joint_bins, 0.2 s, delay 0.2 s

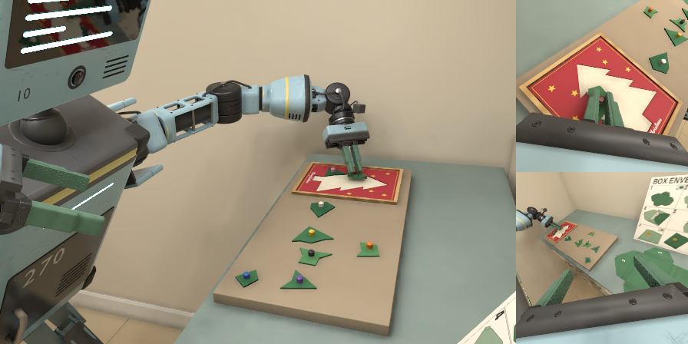R joints 107 54 -13 143 -80 89 43, 352 -169 297, 58 64 -50, 73 -68 -3, 110. L joints 137 76 -112 56 -41 79 -82, 532 589 53, 37 -56 -74, -83 -56 1, 11. Torso joints 350. Base. Camera 727 -542 522, -35 85 -38, 93 36 -5

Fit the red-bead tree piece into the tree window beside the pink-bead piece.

128 128 128 128 128 128 128 255 127 128 128 128 128 127 127 0 128 128 128 128
